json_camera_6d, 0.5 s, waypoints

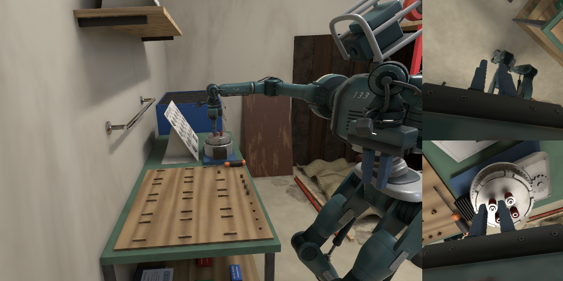R 18 -54 1427, 5 95 30, 13 -31 94, 20. L 341 83 572, 6 95 30, -45 -25 86, 21. Base. Camera 536, -5 -95 -30
{"right": {"position": [0.018, -0.054, 1.427], "rotation": [-0.990, 0.010, 0.141, 0.131, -0.307, 0.943], "gripper": 0.020}, "left": {"position": [0.341, 0.083, 0.572], "rotation": [-0.894, 0.183, -0.410, -0.445, -0.248, 0.861], "gripper": 0.021}, "base": [0.000, 0.000, 0.000]}

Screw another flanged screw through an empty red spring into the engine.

{"right": {"position": [0.018, -0.054, 1.427], "rotation": [-0.437, -0.250, 0.864, 0.898, -0.178, 0.402], "gripper": 0.009}, "left": {"position": [0.341, 0.083, 0.572], "rotation": [-0.894, 0.183, -0.410, -0.445, -0.248, 0.861], "gripper": 0.021}, "base": [0.000, 0.000, 0.000]}
